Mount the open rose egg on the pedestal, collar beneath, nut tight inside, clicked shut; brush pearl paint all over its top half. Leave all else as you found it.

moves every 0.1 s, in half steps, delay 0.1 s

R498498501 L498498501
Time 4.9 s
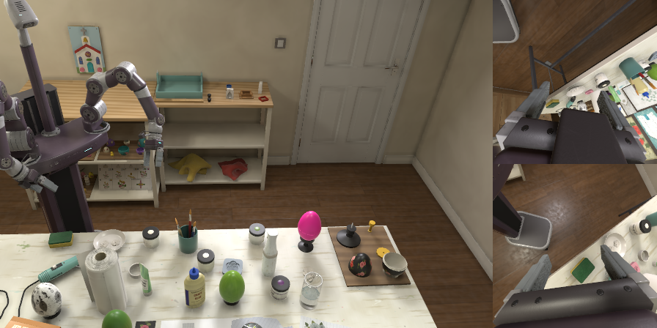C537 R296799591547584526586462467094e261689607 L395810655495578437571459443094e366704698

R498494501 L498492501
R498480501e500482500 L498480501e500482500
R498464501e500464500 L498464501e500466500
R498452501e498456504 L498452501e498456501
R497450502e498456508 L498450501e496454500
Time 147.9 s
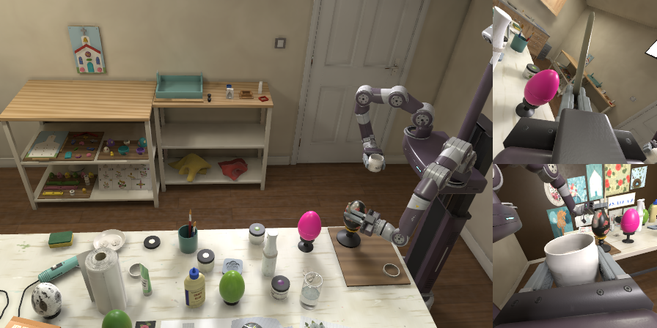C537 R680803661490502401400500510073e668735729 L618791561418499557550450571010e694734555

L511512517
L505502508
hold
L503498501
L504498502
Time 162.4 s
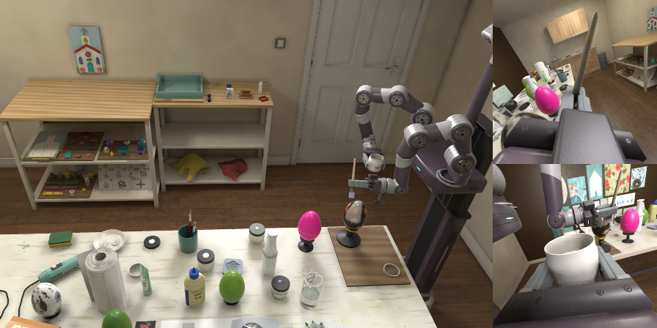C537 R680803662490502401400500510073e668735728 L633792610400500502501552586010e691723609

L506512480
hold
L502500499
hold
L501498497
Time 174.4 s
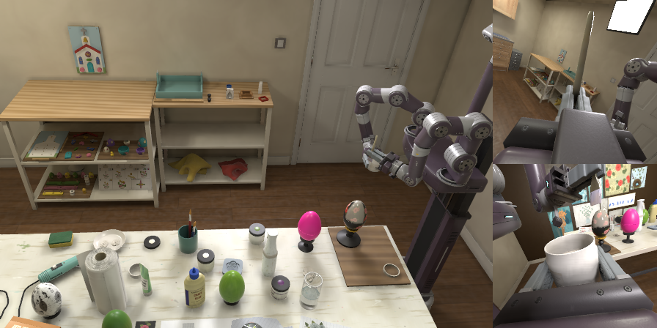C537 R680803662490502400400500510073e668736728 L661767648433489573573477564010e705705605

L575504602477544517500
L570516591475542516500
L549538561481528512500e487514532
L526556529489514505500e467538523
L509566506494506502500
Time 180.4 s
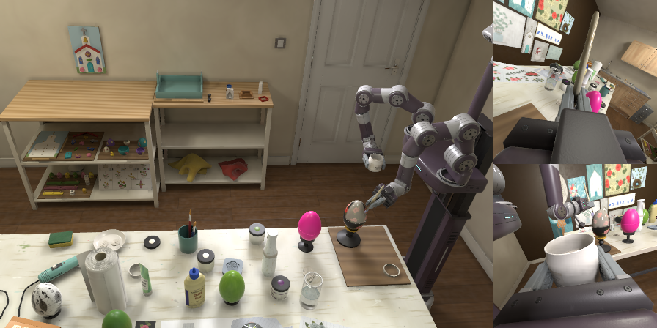C537 R680803662490502400400500510073e668735728 L642783568420501440441480578010e694714603

L471476540459500469500
L471484540458502468500
L471488540458502468500
L475492535460502471500
L481496529465502475500
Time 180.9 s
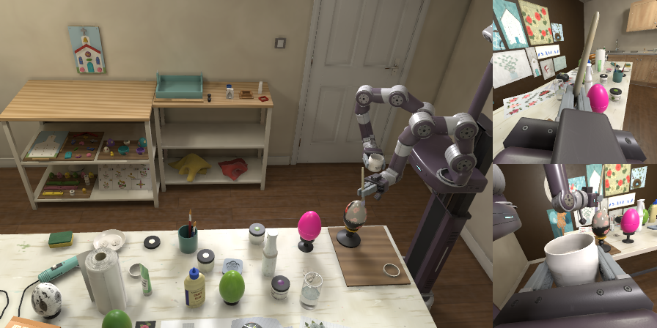C537 R680803662490502401400500510073e668735728 L634777578420501440443532576010e693709612

L489490519473502479500
L491480513480500484500
L482470521489494490500
L469470534498488497500
L449508549501486502500
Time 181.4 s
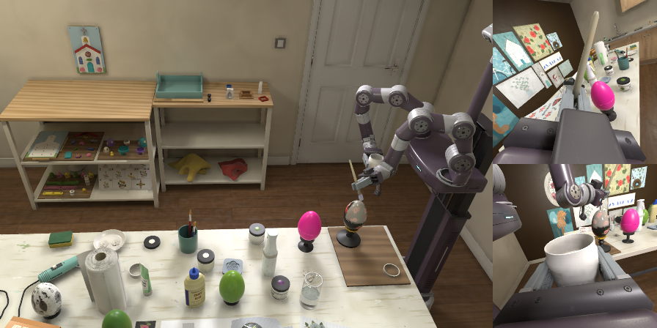C537 R680803662490502401400500510073e668735728 L629773585421501439450558565010e692706617

L437556557503484505500
L448588541506484506500
L468596516508486505500
L492578495505490504500
L509554485505494504500
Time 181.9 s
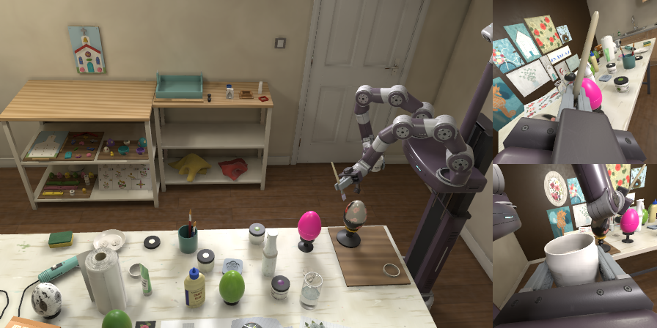C537 R679803662490502401400500510073e668735728 L615788596432500427439554557010e682725628

L510528486
hold
hold
L502498499500498500500
hold
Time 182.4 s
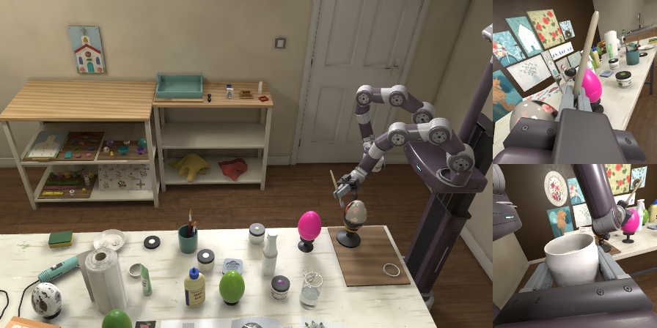C537 R680803662490502401400500510073e668735729 L616796594434501425436552557010e680732628

hold
L508496490
L513492482
L516492480
L517494482499500503500
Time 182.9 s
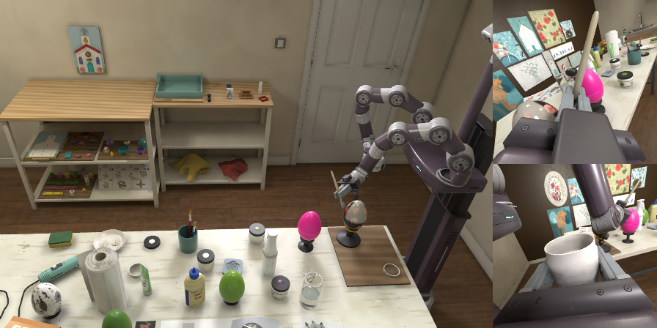C537 R680803662490502400400500510073e668735729 L617795592434501425436552556010e680731628

L515492486500500504500
L511486491503500505500
L514472489508500509500
L519460485514500515500
L527454478520498523500
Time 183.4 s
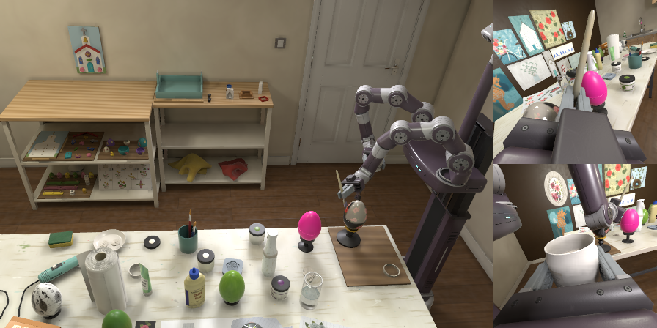C537 R680803662490502400400500510073e668735729 L620791589434500425434547559010e682727625

L530452473524498530500
L534458469529498534500
L536464467531498537500
L538470466532498539500
Re497500499 L540476465533498541500e530480476
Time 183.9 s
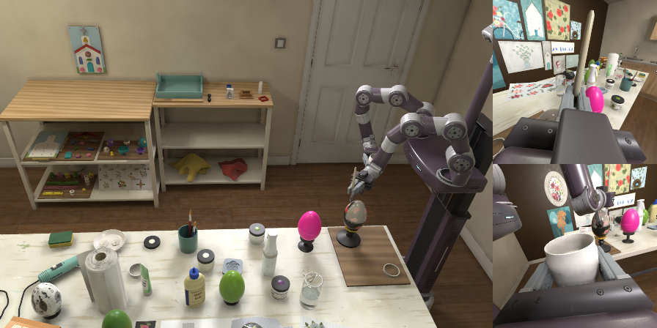C537 R680803662490502400400500510073e668735729 L628780583434500425426510566011e688715620

L540484465534498542500
L539490468533498541500
L534494471531498537500
L529494474530500536500
L520490483526500529500
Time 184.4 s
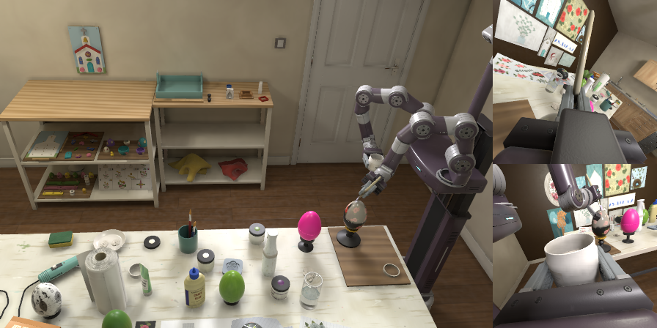C537 R680803662490502400400500510073e667735729 L637776574434499424431461560011e695711614

L516482488518498521500
L529470482508494512500
L547470470501488502500
L569510459499484498500
L580556454496484498500
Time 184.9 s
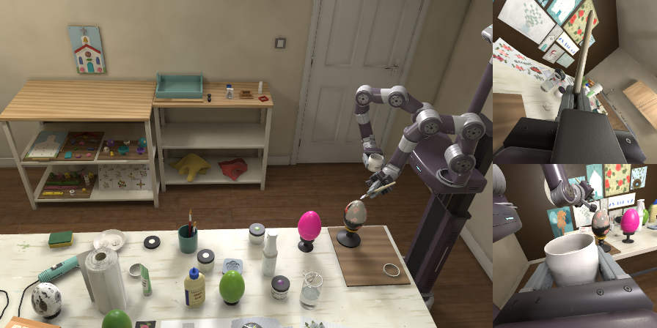C537 R680803662490502400400500510073e667736729 L645771569438500422436442551011e701705611

L563586469494484494500
L540596489496482493500
L517580504498486494500
L502554511498492494500
L501528509
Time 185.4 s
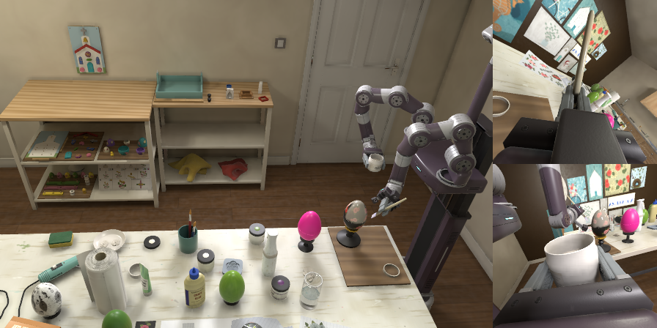C537 R680803662490502401400500510073e667735728 L658791562450498413427447543011e693724612

hold
hold
hold
L494500502502498499500
L487502506
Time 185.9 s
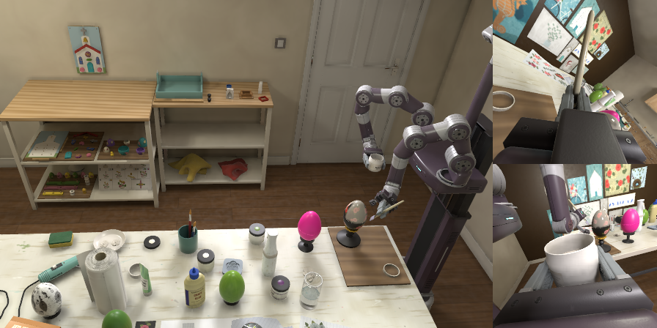C537 R680803662490502401400500510073e667736729 L658795564451499413426448542011e692727614

L485500510
L483496511
L488492508499502498500
L493486504500502496500
L492472505495500489500
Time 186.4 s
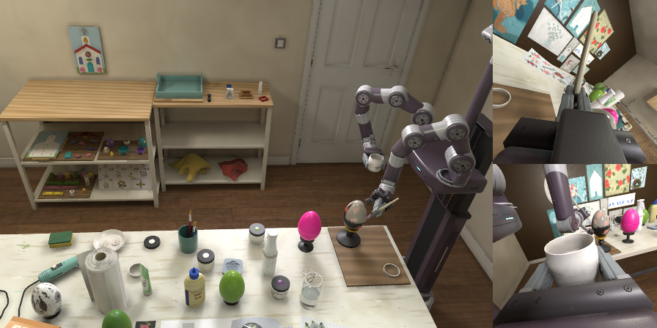C537 R680803662490502400400500510073e667736729 L654795566452500412425449542011e691727615

L484460508489500483500
L477452512484500475500
L472450516481500467500
L467456519480500461500
L464464521478500457500
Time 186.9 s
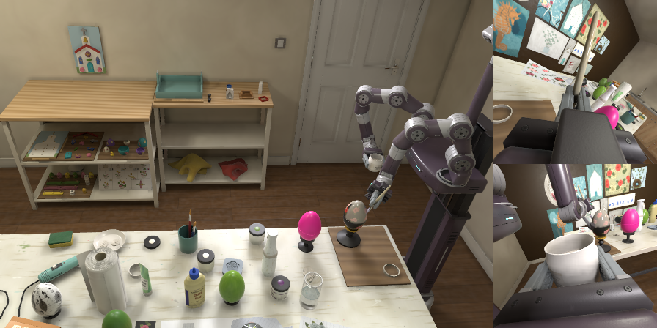C537 R680803662490502400400500510073e667736729 L648784569452500412416471546011e692717617

L462470522475500457500
L459476521474502455500
L459484521474502452500
L460490523474502452500
L465496520476502456500
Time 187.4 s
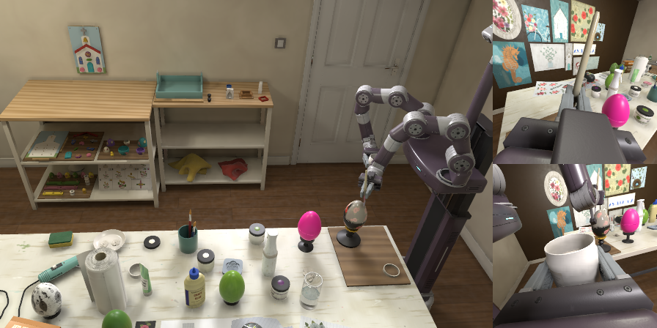C537 R680803662490502401400500510073e667735729 L637777575452500412414520547011e689713620

L470500517479502459500
L472502516479500464500
L475506513482500469500
L482506509487502475500
L488500508492502484500
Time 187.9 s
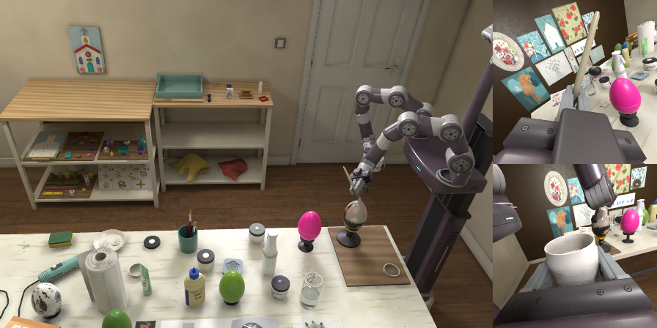C537 R680803662490502401400500510073e667735729 L628778580452500412430560538011e685716623

L493484504495500489500
L498470501497500492500
L502476499498500497500
hold
hold
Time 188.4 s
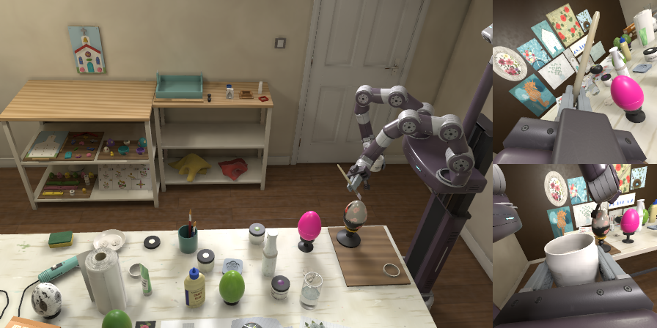C537 R680803662490502400400500510073e667736729 L625774582451500413437569535011e685713623

hold
L503498508502506499500
L505498518503516501500
L511496536506530501500
L514496555510546501500
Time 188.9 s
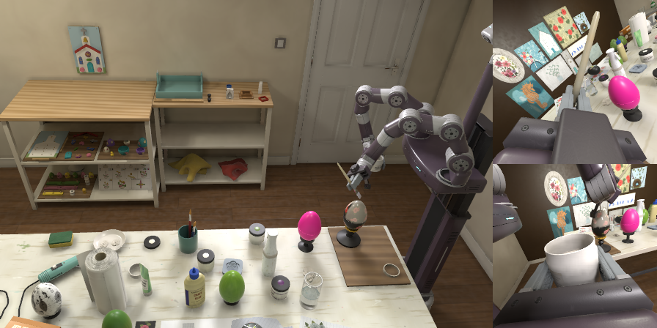C537 R680803662490502400400500510073e667736729 L625774584447501415439569539011e686712624

L519496578516564499500
L526496600519576497500
L533496614523584495500
L538496623527588494500
L546494625529586493500
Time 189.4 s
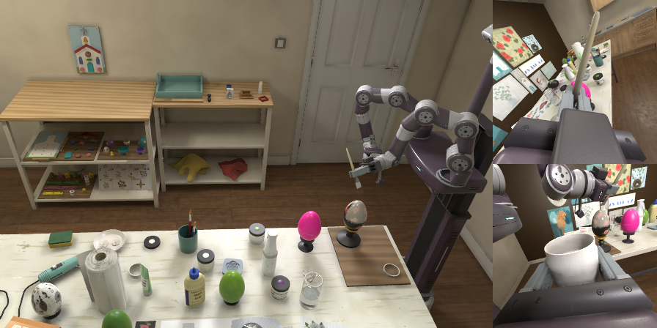C537 R680803662490502400400500510073e667736729 L631773608408512463477560577011e701699623

L554492625531584492500
L561490622530580491500e516480466
L569490620530578491500e501488471
Re508498497 L576488615531576490500e492498477
L583486608531572490500e489506483
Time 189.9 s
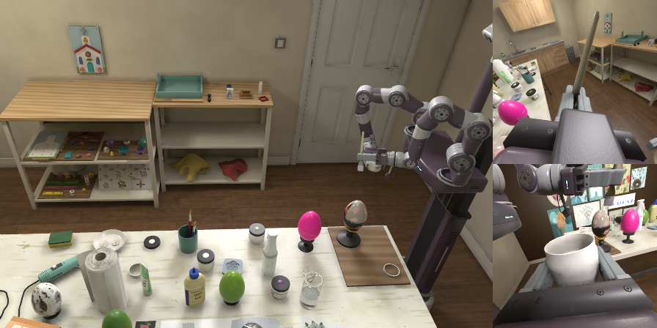C537 R680803662490502400400500510073e667735729 L647772642410520540544535583011e709692615

L591484601531568490500e482512495
L598486594531564490500
L594492580531558490500
L584502568530550491500
L555526541520534494500
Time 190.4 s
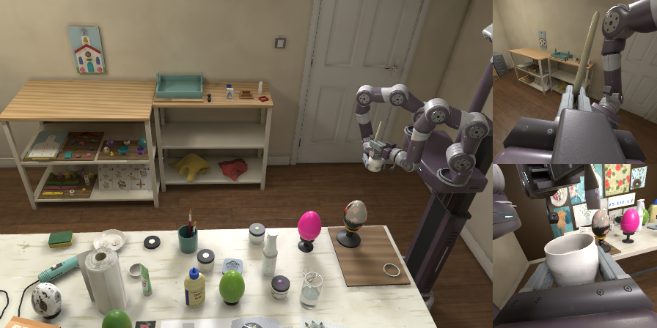C537 R680803662490502401400500510073e668735728 L671769668451508587587508548011e705696616

L528550518511518495500
L512564504
L506568498
L503558498
L501540497
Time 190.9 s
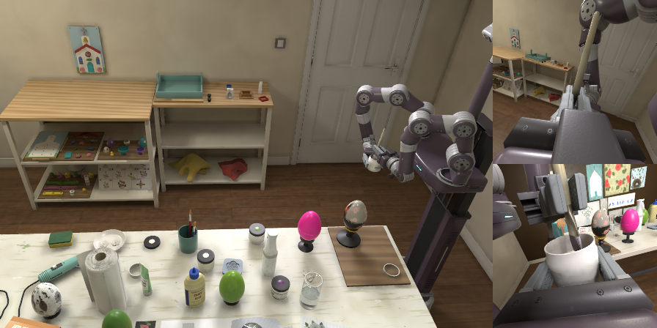C537 R680803662490502401400500510073e668735728 L678782674466500594594499534011e695714620

L498520497
L497504495
L506498498
L514498503
L504498500
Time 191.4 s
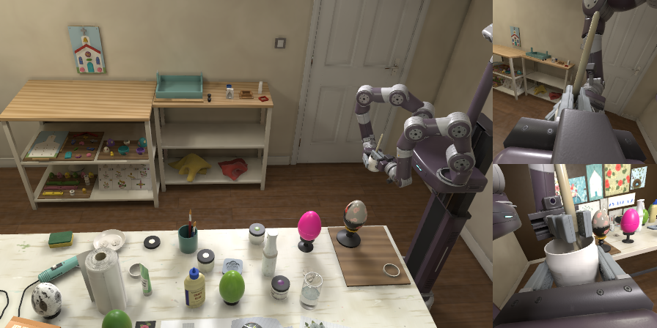C537 R680803662490502400400500510073e668735728 L678788674466500594594500534011e693719620

L491498494
L495498496
L504496500
L509482499
L507466500
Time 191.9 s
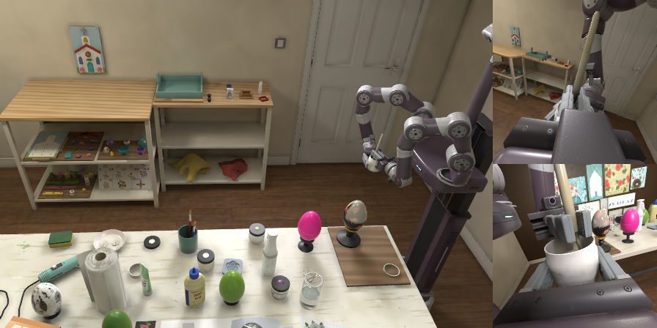C537 R680803662490502400400500510073e668735728 L678788674466500594594500534011e693719620

L504444500
L500426496
L477432482496488505500
L450450463491474508500
L426478443487458509500
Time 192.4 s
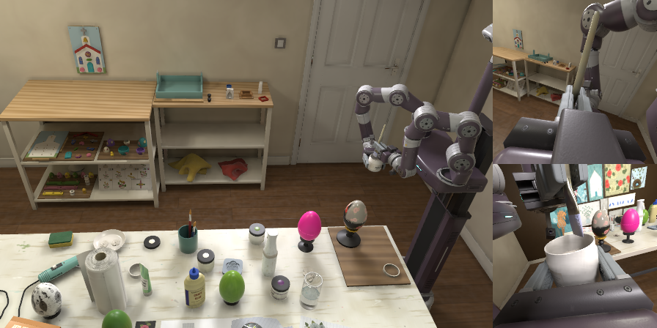C537 R680803662490502400400500510073e668735728 L676773673462502593593502538011e700703618

L408502426484444508500
L402516418483438506500
L405520411480434506500
L412522407480434506500
L416524402480432506500
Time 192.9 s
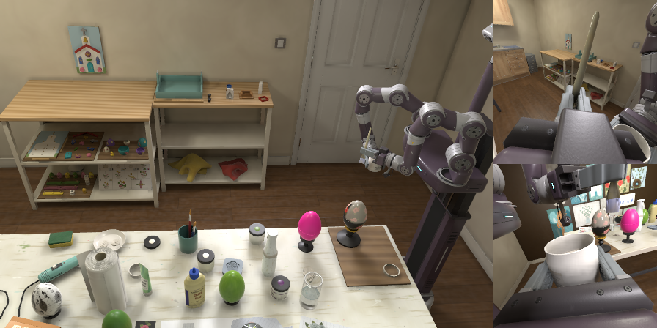C537 R680803662490502401400500510073e668735728 L652773653423510563564516575011e702699615

L419526400479430504500
L423526397477428505500
L427526397479426504500
L431524395481424503500
L437524393481422503500
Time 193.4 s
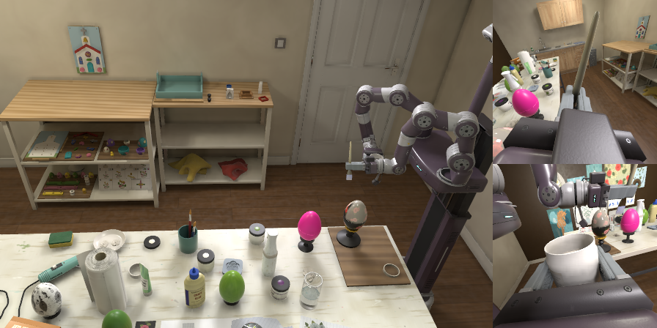C537 R680803662490502401400500510073e668735728 L628780626401512502506536593011e697705621

L442526395482420502500
L447526394485416502500
L454528394487412501500
L467530407490414499500
L483528425492424498500
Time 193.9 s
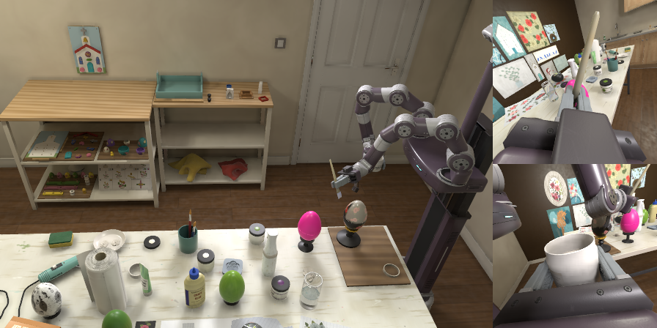C537 R680803662490502401400500510073e668735728 L611787597428503431441549564011e682723627

L503526446495440496500
L519526462498456497500
L527524476499476498500
L529520486
L522510493500498500500
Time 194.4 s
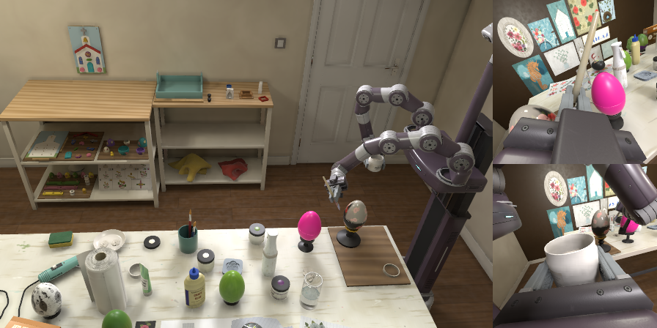C537 R680803662490502401400500510073e668735728 L611794584470500405419552526011e672742626

hold
hold
hold
hold
L513496494
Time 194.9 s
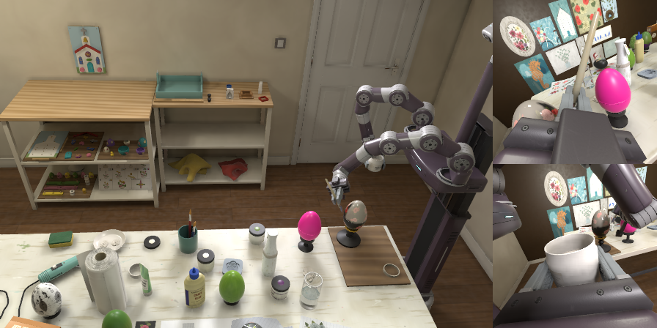C537 R680803662490502400400500510073e668735728 L613795583471500404418552525011e673742626

L524492489499502503500
L521488492
L513484494502500506500
L516472495503498512500
L522460493506498520500
